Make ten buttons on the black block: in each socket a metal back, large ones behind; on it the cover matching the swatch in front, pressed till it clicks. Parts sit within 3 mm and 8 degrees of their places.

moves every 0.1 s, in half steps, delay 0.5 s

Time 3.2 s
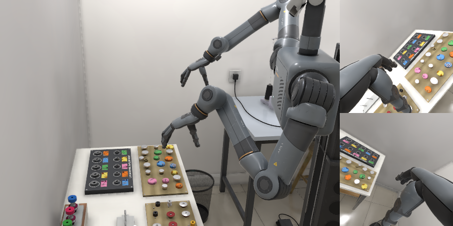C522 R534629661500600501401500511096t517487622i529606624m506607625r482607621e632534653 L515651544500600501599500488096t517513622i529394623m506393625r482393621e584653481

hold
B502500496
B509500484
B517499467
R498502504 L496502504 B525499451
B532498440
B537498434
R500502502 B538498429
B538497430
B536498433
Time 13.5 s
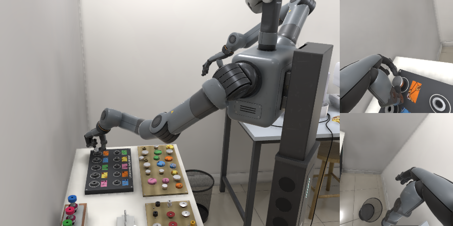C522 R562629704500600501416500554096t517487622i529606623m506607625r482607621e646534654 L420698616500600501588500453014t516475608i526434610m506455564r487458557e501633537

L500504498t502490496i499509495r500500499
L500502498t501497499i500503499
Lt500501500i500499500r500500501
L500500500t500502500r500500501
Lt500503500i500498500
L500500500t500503500i500497500
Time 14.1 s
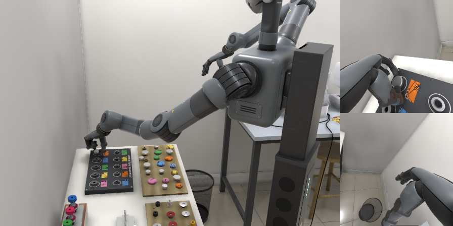C522 R562629704500600501416500554096t517487622i529606623m506607625r482607621e646534654 L420700616500600501588501453014t516475608i526434610m506455564r486458557e501633539

Li500496500m500501504r500501503
Lt501501500m500502507r500502506
Lm500502508r500502506
L500498500i500500499m500500506r500501505
L500488500m500499504r500500503
L504476500t500497499i500503499m500499503r500500502
L522464505m500500501
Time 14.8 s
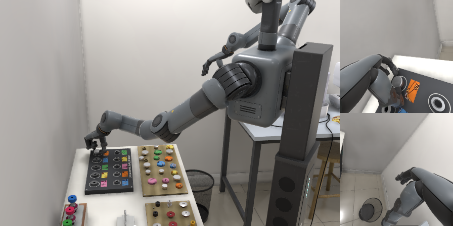C522 R562629704500600501416500554096t517487622i529606623m506607625r482607621e646534654 L420700616500600501588501453019t516479608i526430610m506455565r487458558e501633539

L544458514i500502500m500500501r500500501e503512468
L571468523t501497499i500502499m500500499e513520468
L593484529t501493498i500506498m500500497r500500498
L605496534t500501500i500501500m500500501r500500501
L605498534t499502501i500498501r500500501
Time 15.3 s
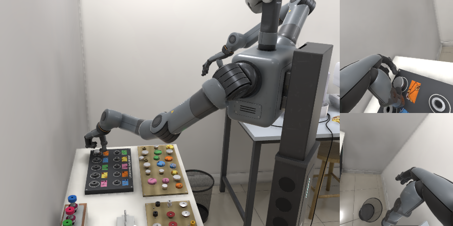C522 R562629704500600501416500554096t517487622i529606623m506607625r482607621e646534654 L420698616500600501588501453019t517478608i526430609m506456574r487460566e501633537

L605500534m500500502r500500501
L605502534t500501501i500498501
L605502534
L605502534e532520509
L603502532e530516513
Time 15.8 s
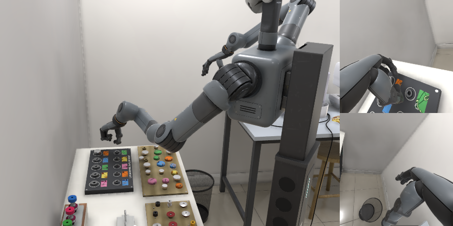C522 R562629704500600501416500553096t517487622i529606623m506607625r482607621e646534654 L440691622500600501588501453010t518472606i526435607m506456573r487460566e506639530

L597508529e529514515
L581514527e512504512
L559524518e502498510
L532524511e502500506
L514522504
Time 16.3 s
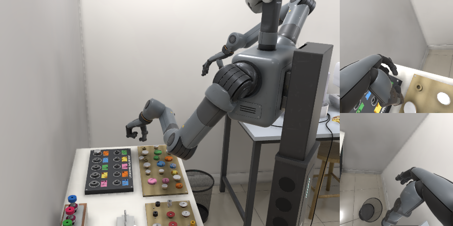C522 R562629704500600501416500554096t517487622i529606623m506607625r482607621e646534654 L468691631500600501588501453015t517475608i526432609m506456575r487460567e516647531

L504512500
hold
hold
hold
hold
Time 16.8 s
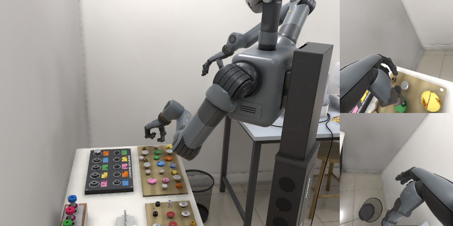C522 R562629704500600501416500554096t517487622i529606623m506607625r482607621e646534654 L487695637500600501588501453015t517476608i526432609m506456575r487460567e520648534

L498500500
hold
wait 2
L500512500
L500524500498500500500
L500528498
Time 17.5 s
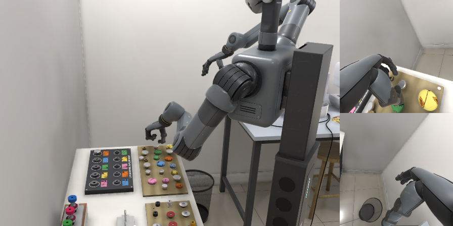C522 R562629704500600501416500554096t517487622i529606623m506607625r482607621e646534654 L488697637500600501588500453015t517476608i526432609m506456575r487460567e520648534

L500522500t500498500i500502500
L502518500t500497499i500503499m500500499
L502510500t500498500i500502500m500500499
Lt500496499i500503499r500500499
Lt500501500i500500501m500500501r500499500
L500500500t500499500i500502500r500500501
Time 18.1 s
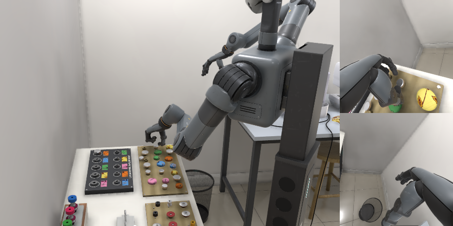C522 R562629704500600501416500554096t517487622i529606623m506607625r482607621e646534654 L487701637500600500588500453015t517476608i526432609m506456575r487460567e521649535

Lt500497500i500504500r500500501
Li500505500
Lt500497500i500505500
Lt501498499i500503498m500500499r500500499
Lm500500497r500500497
L500500500t501495498i500504498
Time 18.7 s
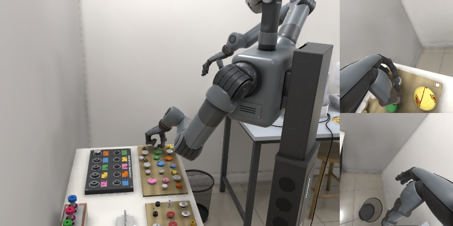C522 R562629704500600501416500554096t517487622i529606623m506607625r482607621e646534654 L488703637500600500588500453011t517473607i526435609m506456575r487459567e521649535

L500490500m500500497r500500497
L498474498t500494498i499505498m500500497r500500497
L484454493
L466444487t501493498i500507497m500500497r500499498
L437454474e467484479
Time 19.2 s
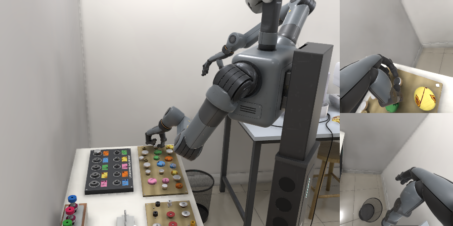C522 R562629704500600501416500554096t517487622i529606623m506607625r482607621e646534654 L488703637500600500588500453008t518471607i525438608m506456573r487460565e521649535

L409472463t502492497i500508496m500500497r500499498e459480473
L395486458t502491496i500509496e461480473
L393496458e465480477
L395500458t502489495i499510495m500499499r500500498
L401502458
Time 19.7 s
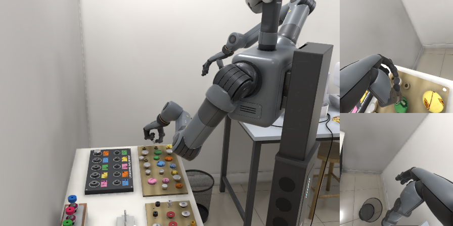C522 R562629704500600501416500554096t517487622i529606623m506607625r482607621e646534654 L483694635500600500588500453007t517471608i525438609m506456569r487459561e517647532

L415506465t502488495i499511494m500499498r500499498
L433510474
L459514483
L478514491
L492508496
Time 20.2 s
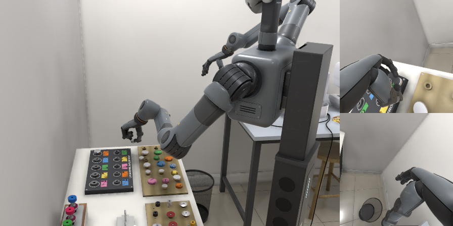C522 R562629704500600501416500554096t517487622i529606623m506607625r482607621e646534654 L458691625500600500588500453008t517471608i525438609m506456567r487458559e509643527

hold
L500500500502500500500
L500500500
hold
hold
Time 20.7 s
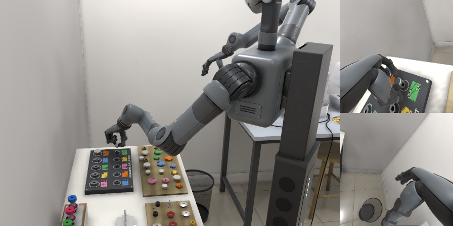C522 R562629704500600501416500553096t517487622i529606623m506607625r482607621e646534654 L442695618500600500588500453008t517471608i525438609m506455565r486457558e505639526

L500500500
L500506500
L502514500
L502520502
L500522500
L500518500
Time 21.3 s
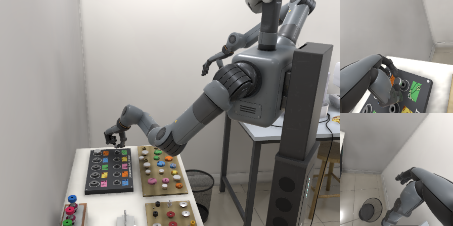C522 R562629704500600501416500554096t517487622i529606623m506607625r482607621e646534654 L442695619500600501588500453008t517471608i525438609m506455565r486457558e505640526

L502518500
L502512500
L500506500
hold
hold
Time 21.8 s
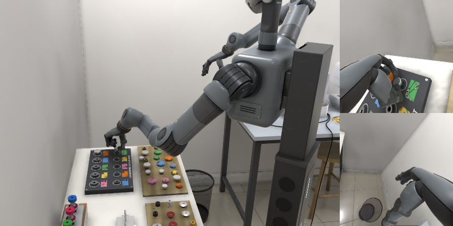C522 R562629704500600501416500554096t517487622i529606623m506607625r482607621e646534654 L442698619500600501588500453008t517471608i525438609m506455565r486457558e506640527

L500502498t502490496i499509495m500500499r500500499
L500500498t501497499i500503499
Lt500501500i500499500m500500501r500500501
Lt500502500m500500501r500500501
Lt500503500i500497500
Lt500503500i500497500
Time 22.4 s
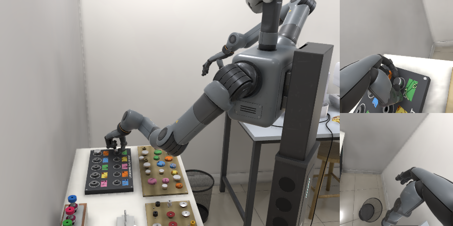C522 R562629704500600501416500554096t517487622i529606623m506607625r482607621e646534654 L442700619500600501588500453008t517471608i525438609m506455565r486457558e507641528

Lt500501500i500496500m500501504r500501503
L500498500t500501500i500497500m500501507r500501505
L500488500t501506500i501493500m500501507r500501505
L502478500m500500505r500501505
L518464501m500500503r500501504e495496486
L540458501t500502500m500500502
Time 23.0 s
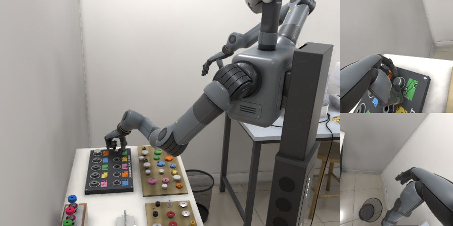C522 R562629704500600501416500554096t517487622i529606623m506607625r482607621e646534654 L442700619500600501588500453012t517474608i526436609m506455565r486457558e507641527

L570468505
L594484505m500500501r500500501
L604496506
L598504506
L580516505e526518491
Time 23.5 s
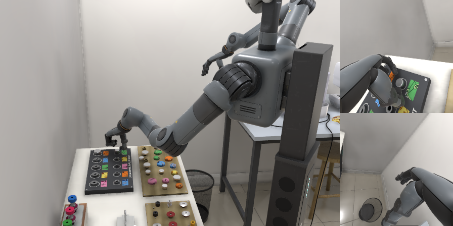C522 R562629704500600501416500554096t517487622i529606623m506607625r482607621e646534654 L444696619500600501588500453021t518479608i526428609m506456573r487459565e506640526

L558524504
L532526501
L514522501
hold
L500504500
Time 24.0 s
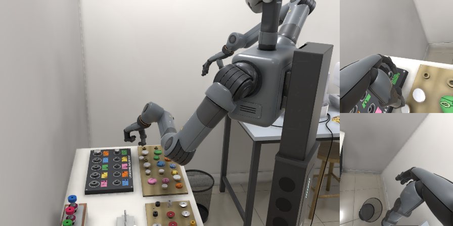C522 R562629704500600501416500554096t517487622i529606623m506607625r482607621e646534654 L467692620500600501588501453022t517480608i526428609m506456575r487460567e514646520

hold
hold
L500510500
L502522500
L502528500
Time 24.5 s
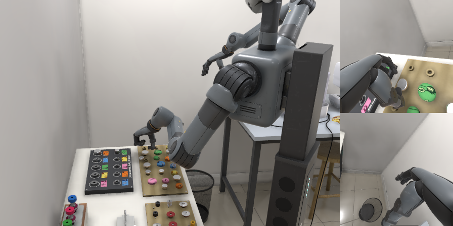C522 R562629704500600501416500554096t517487622i529606623m506607625r482607621e646534654 L475697620500600501588500453022t517480608i526428609m506456575r487460567e517648519

L500524500t500498500i500502500
L500518498t500497499i500503499m500500499r500500499
L500510498t500498500i500501500m500500501r500501500
L500504500t500497499i500503499m500500499r500500499
Lt500500501i500499500m500500501r500500501
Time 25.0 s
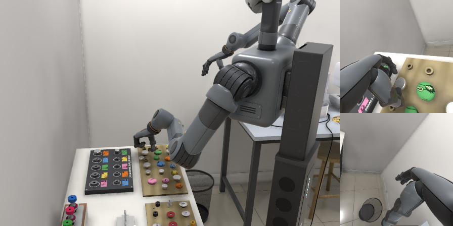C522 R562629704500600501416500554096t517487622i529606623m506607625r482607621e646534654 L476700620500600501588500453022t517480608i526428609m506456575r487460567e518649520

L500500500t500501500i500499500
Lt500499500i500502500
Lt500496500i500505500
Lm500500499
Lt500496500i500505500
Lt500499499i500502499r500500499
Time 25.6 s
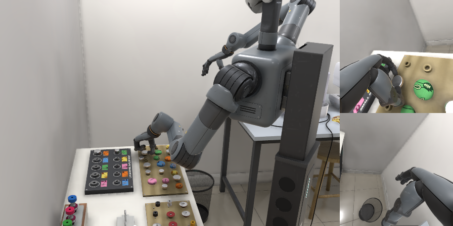C522 R562629704500600501416500554096t517487622i529606623m506607625r482607621e646534654 L475704620500600501588500453017t518477608i526430609m506456575r487460567e519649520

Lt501498498i500503498m500500498r500500498
L500500500t501496498i500504498m500500497r500500497
L500490500m500500497r500500497
L498476500t500496499i499506498m500500497r500500497
L488456496
L474444489t500494499i499507498m500500497r500499498
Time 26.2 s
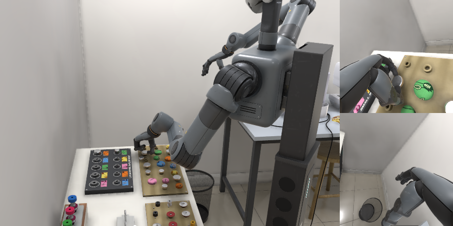C522 R562629704500600501416500554096t517487622i529606623m506607625r482607621e646534654 L475703620500600501588500453014t517476608i526433609m506456575r487460567e519649520

L443452478t501493498i499507497r500499498e468480487
L415470467e461474483
L399484460t501491497i499509497m500500498r500500498
L397496460
L397498460t502490496i499510496m500500498r500499498
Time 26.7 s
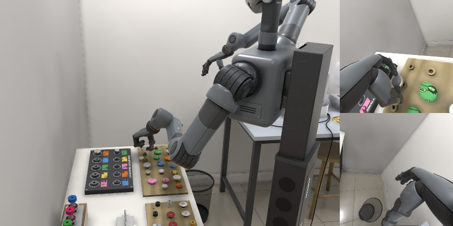C522 R562629704500600501416500554096t517487622i529606623m506607625r482607621e646534654 L473695619500600501588500453014t517475608i526433609m506456570r487459562e517648519

L399498460
L403500461t502488496i499511495m500499498r500499498
L407502463
L421508467t502487495i499512494
L439510474
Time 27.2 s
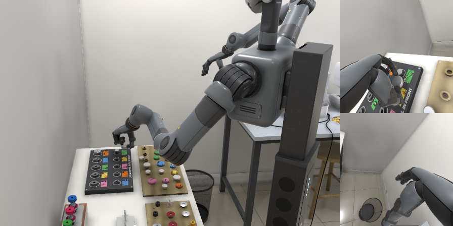C522 R562629704500600501416500553096t517487622i529606623m506607625r482607621e646534654 L447691610501600501588500453014t516475608i526434610m506456567r487459559e507641515

L463514485
L482514493
L494510498
hold
Lt503487495m500500499r500500499
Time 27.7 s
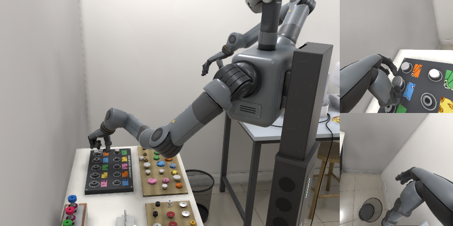C522 R562629704500600501416500553096t517487622i529606623m506607625r482607621e646534654 L425693601501600501588500453014t516475608i526434610m506455565r487458557e501635517

hold
hold
hold
L500508500
L502518502
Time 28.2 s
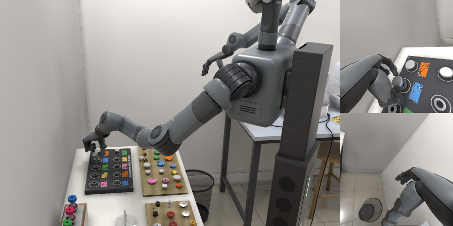C522 R562629704500600501416500554096t517487622i529606623m506607625r482607621e646534654 L422695600500600501588500453014t516475608i526434610m506455565r486458557e500635518

L502522502
L500520500
L500518500
L500514500
L500508500
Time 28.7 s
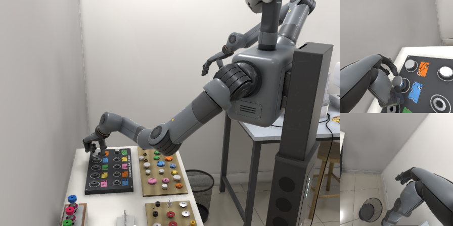C522 R562629704500600501416500554096t517487622i529606623m506607625r482607621e646534654 L422697600500600501588500453014t517475608i526434610m506455564r486458557e501635519

hold
hold
L500504498t502490497i499509496
L500502498t501497499i500503499
L500500498t500501500i500499500
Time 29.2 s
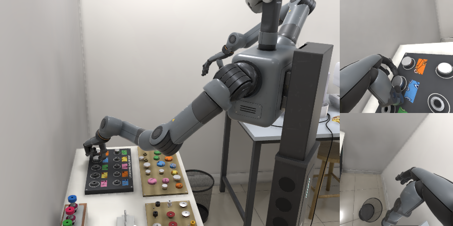C522 R562629704500600501416500554096t517487622i529606623m506607625r482607621e646534654 L422700600500600501588500453014t517475608i526434610m506455564r486458557e501636520

Lt500502500
Lt500503500i500497500
L500500500t500503500i500497500
Li500496500m500501503r500501502
Lm500500506r500501505
Lm500500506r500501505
L500498500m500500506r500501506
L500490500i500500499m500501505r500501505
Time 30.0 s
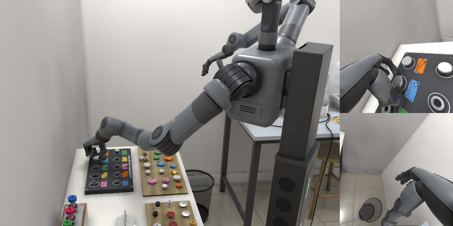C522 R562629704500600501416500554096t517487622i529606623m506607625r482607621e646534654 L422700600500600501588500453018t517478608i526432610m506455564r486458557e501636520

L502480500t501497499i500503499m500501504r500501505e492492490
L514468503m500500502r500500502
L532458505i500502500m500500501r500500501
L560466508t500498499i500503499
L584480513t500494499i499506498m500500497r500500497
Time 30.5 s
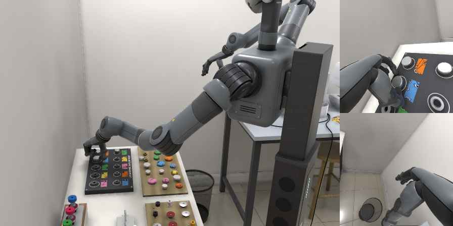C522 R562629704500600501416500554096t517487622i529606623m506607625r482607621e646534654 L422700600500600501588500453020t517479608i526429610m506456572r487459563e501636520

L596492515t500501500i500501500m500500501r500500501
L599498518t500501501i500498501m500500501r500500501
L599502518
L599502518e530522487
L595506517e528520491
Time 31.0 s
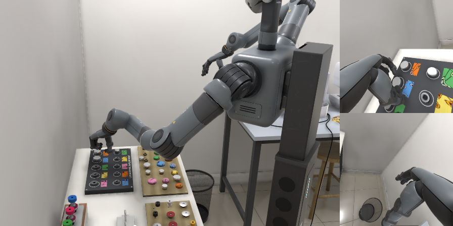C522 R562629704500600501416500553096t517487622i529606623m506607625r482607621e646534654 L434692602500600501588501453013t517474607i526434608m506456574r487460566e504638513

L586510513
L568520510
L550526510
L528526505
L510520502
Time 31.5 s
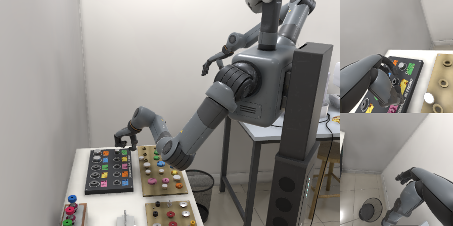C522 R562629704500600501416500554096t517487622i529606623m506607625r482607621e646534654 L461692606500600501588501453015t517475608i526432609m506456575r487460567e513645508

L502512500
hold
hold
hold
L498510500
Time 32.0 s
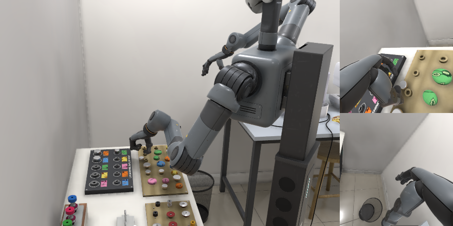C522 R562629704500600501416500554096t517487622i529606623m506607625r482607621e646534654 L472697608500600501588500453015t517475608i526432609m506456575r487460567e518648508

L498522500498500500500
L500526500
L500524500t500498500i500502500
L500518500t500497499i500503499r500500499
L500510500t500499500i500502500r500499500
L500504500t500497499i500503499m500500499r500500499
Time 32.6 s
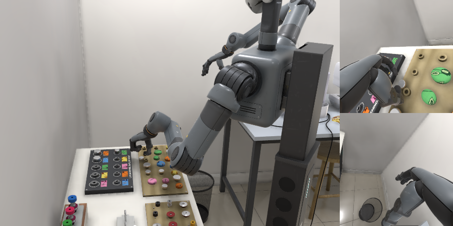C522 R562629704500600501416500554096t517487622i529606623m506607625r482607621e646534654 L472699608500600501588500453015t517475608i526432609m506456575r487460567e519648509

Lt500500501i500499501m500499500r500500501
Li500499501
Lt500499501i500502501m500500501
Lt500496500i500505500
Lt500495500i500505500
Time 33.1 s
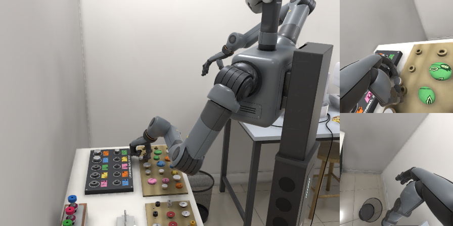C522 R562629704500600501416500554096t517487622i529606623m506607625r482607621e646534654 L472704608500600500588500453011t517473607i526434608m506456575r487460566e520649509

Lt500498500
Lt501498498i500504498m500500499r500500499
Lm500500497r500500497
L500500500t501496498i500505498
L500492500i500505498m500500497r500500497
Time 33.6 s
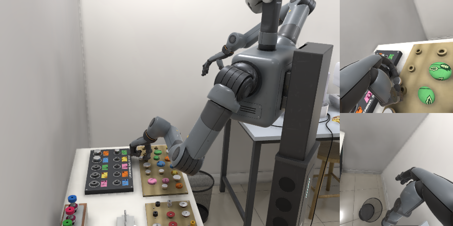C522 R562629704500600501416500554096t517487622i529606623m506607625r482607621e646534654 L472704608500600500588500453008t517471608i525437609m506456575r487460567e520649509

L498480500t501494498m500500497r500500497
L492460498t501493498i500506497m500500497
L482446497e480486493
L454450492t501492497i499507496m500500497r500499498e468480495
L424462485e464476497
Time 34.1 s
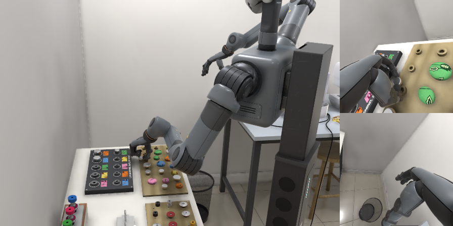C522 R562629704500600501416500554096t517487622i529606623m506607625r482607621e646534654 L472704608500600500588500453008t517471608i525438609m506456573r487460564e520649509

L413482481t502490497i499509496m500500498r500499498e466478501
L413494483e468478505
L426506485t502489496i499510495m500500498r500499498
L444510488502500500500
L466514493t503488495i499511494m500499498
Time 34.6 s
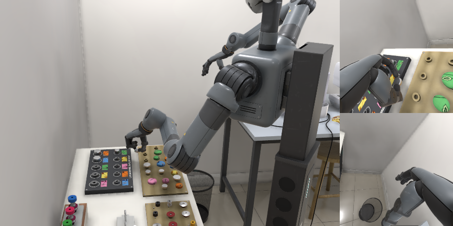C522 R562629704500600501416500554096t517487622i529606623m506607625r482607621e646534654 L463692606500600500588500453007t516471608i525438609m506456568r487459561e514645508

L484512497
L496508500t503488494i499512493m500499499r500500498
hold
hold
hold
